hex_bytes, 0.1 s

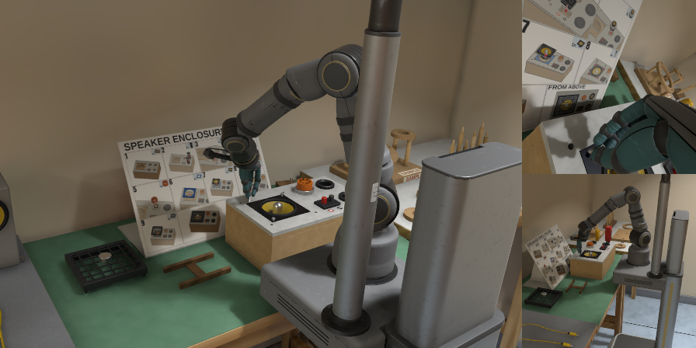R -3 571 1253, 0 100 0, 44 0 90, 3, tips 13 31 105, 20 46 105, 5 48 106. Base. Camera 729, 2 38 92, 100 -5 0

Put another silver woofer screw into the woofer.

7FB80C80F8447A2800FF4800800800800800800800800800800800800
